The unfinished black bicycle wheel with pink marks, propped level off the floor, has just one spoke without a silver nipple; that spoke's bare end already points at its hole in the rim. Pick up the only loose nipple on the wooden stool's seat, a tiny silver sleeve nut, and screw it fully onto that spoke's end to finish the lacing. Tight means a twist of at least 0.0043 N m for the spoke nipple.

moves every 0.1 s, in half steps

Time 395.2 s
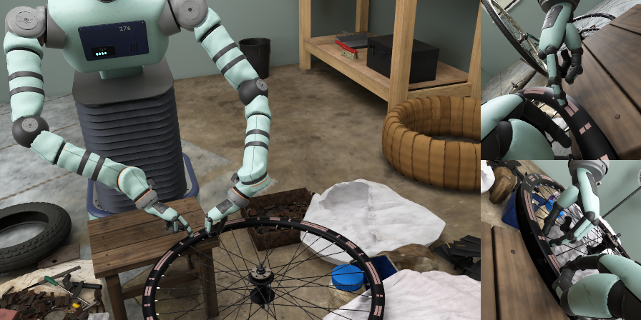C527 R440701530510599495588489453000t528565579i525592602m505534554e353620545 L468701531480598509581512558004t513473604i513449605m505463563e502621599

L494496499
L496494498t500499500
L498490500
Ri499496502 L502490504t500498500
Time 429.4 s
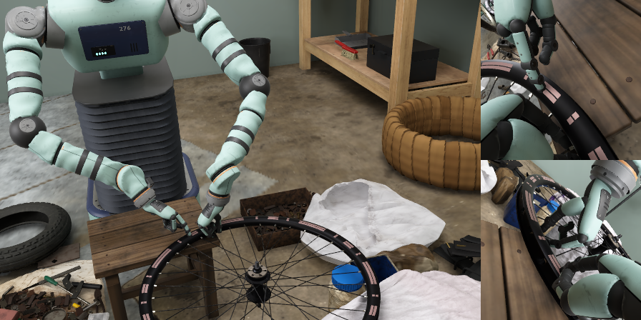C527 R438701532509599495588490453000t528565579i524592602m505534554e351620545 L469703534526593527579464550002t512471604i513450605m506463556e503614588

Li500498500m500501503
Ri499495501 Li500497500m500500502
Lt501500500
hold
hold
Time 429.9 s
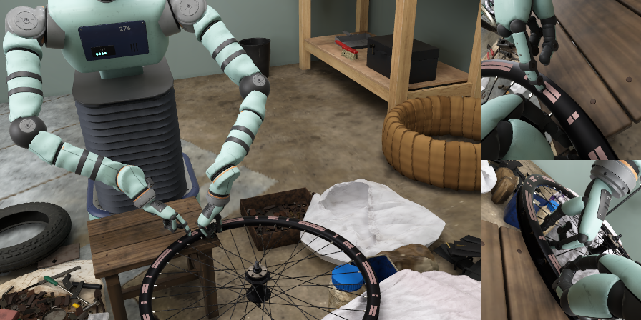C527 R438701532509599496588490453000t528565579i524592602m505534554e351620545 L469703534526593527579464550004t512472604i513449605m506463559e503614588

L498490500
Ri499494502 L498484500i499498501
R496500500 L498478498i499500500
R498492500 L496472496i500501500m500500502
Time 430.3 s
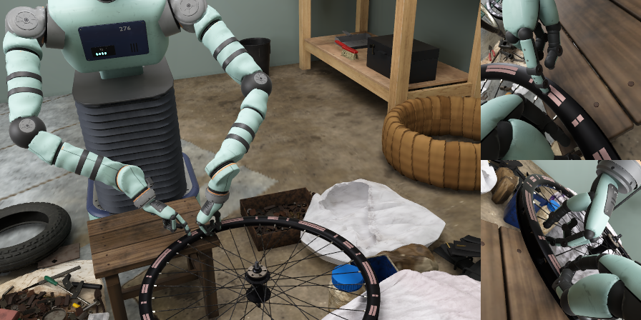C527 R438701532509600496588490453000t528565579i524592602m505534554e351620545 L469699534526593527579464550004t513472604i513447605m506463559e504613588

R498478502 L494462497
R498464502 L494448497498500500500t500501500e519474492
R492446503493500495500i500502500 L492430499488502499500m500500502
R487430506486500487500i501505499 L494418505476502501500
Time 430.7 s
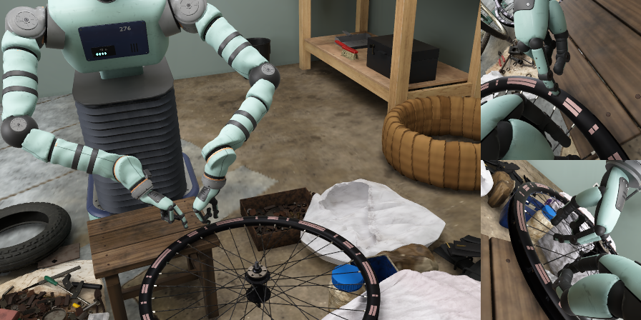C527 R437691532511599492587487453000t528565579i523589603m505534554e347617542 L467687533526594520579467551005t513473604i513448605m506464562e510607588

R475426509486500485500 L502416514472502501500
R463430512486500485500e432494502 L509422523472502501500
R447436514484500486500i500501499e423494509 L516430534470502501500
R436440518484500486500e414494518 L523436546470502503500
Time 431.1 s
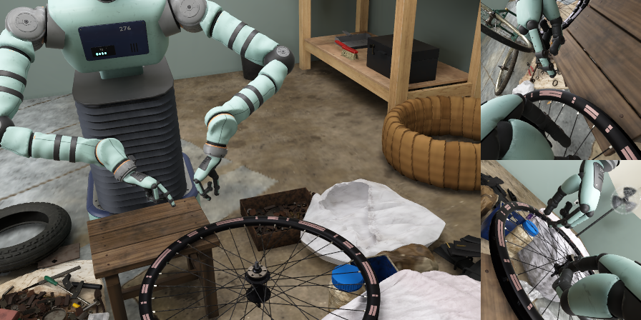C527 R428677535521596482585472456000t528565579i524592602m505534554e331617543 L470671538526597498580480556005t512473604i513448605m506464562e522598600

R424444521486500485500e404490525 L531442559472502503500
R416450524486500485500e399484534 L536448566472504501500
R410456524486500485500e400478542 L540456570474502501500
R410462524486500487500e405472545 L542464570476502501500
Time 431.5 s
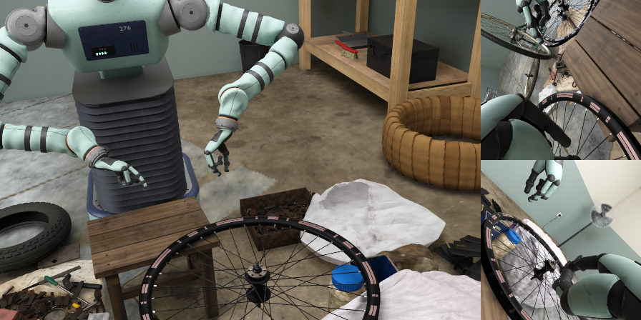C527 R410666539531591472582459459000t528565579i524592602m505534554e309613550 L478660551524594478581493558005t512473604i513448605m506464562e531586619

R418470522489500489500 L540474566480502500500
R430476518491498491500 L533482557484502500500
R459486511 L520490534
R487496506
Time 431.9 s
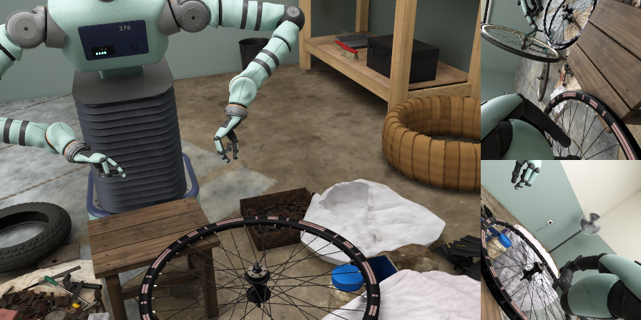C527 R398662542536588468580453462000t528565579i524592602m505534554e295607558 L483657561523592469582499557005t512473604i513448605m506464562e534576633

hold
hold
hold
hold
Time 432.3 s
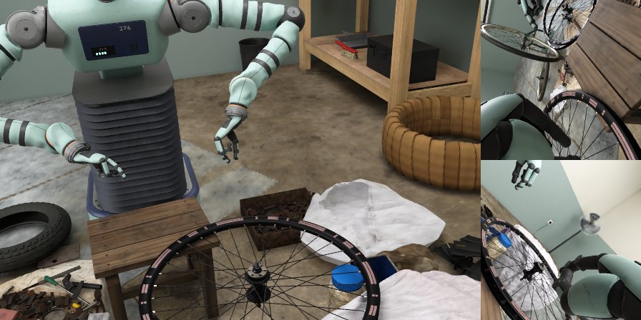C527 R398662542536588468580453462000t528565579i524592602m505534554e295607559 L483657560524592469582498557005t512473604i513448605m506464562e534576633

hold
R498498500
hold
hold
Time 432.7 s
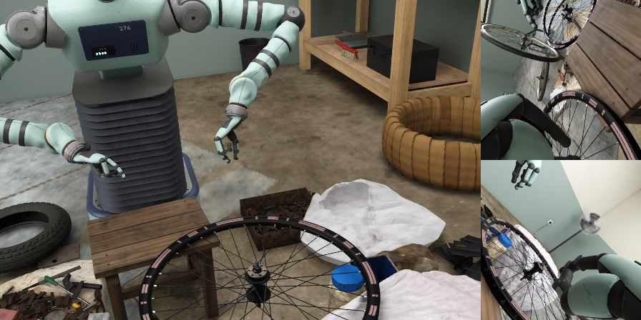C527 R398662542536588468580453462000t528565579i524592602m505534554e295607559 L483657560524592469582498557005t512473604i513448605m506464562e534576633

done
